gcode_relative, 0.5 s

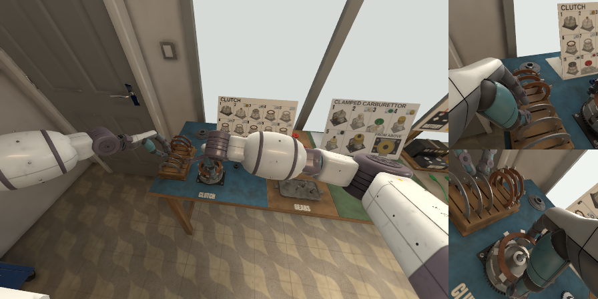R 611 119 87, -3 -4 -100, 92 38 -4, 70, tips 22 -2 153, 22 122 155, 9 56 79. L 652 348 114, 5 -51 -86, -100 0 -5, 11, tips 21 -42 153, 29 -74 155, 6 -74 155. Base. Head 6 46. Camera 186 9 646, 69 8 -72, 11 -99 0

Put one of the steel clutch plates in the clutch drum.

T1 G91 G1 X-0.4 Y0.0 Z-0.7 A0.0 B0.0 C0.0 S71.2
T1 M100 (thumb) -0.3 -13.7 -1.0
T1 M100 (index) -0.3 10.2 -1.5
T1 M100 (middle) 0.0 -0.1 0.2
T2 G91 G1 X-1.5 Y-3.3 Z-7.6 A0.0 B0.0 C0.0 S0.0
T2 M100 (thumb) 0.0 -6.5 -0.1
T2 M100 (index) 0.0 8.1 0.1
T2 M100 (middle) 0.0 7.1 0.0
